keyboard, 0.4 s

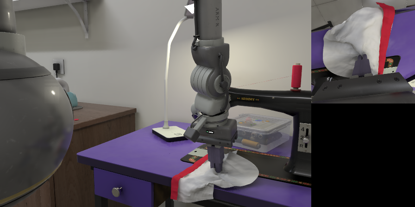R 150 267 678, 14 96 22, -85 0 53, 2. Camera 283, 0 16 99, 100 1 0

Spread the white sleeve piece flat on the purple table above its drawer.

> r7 s12 z3
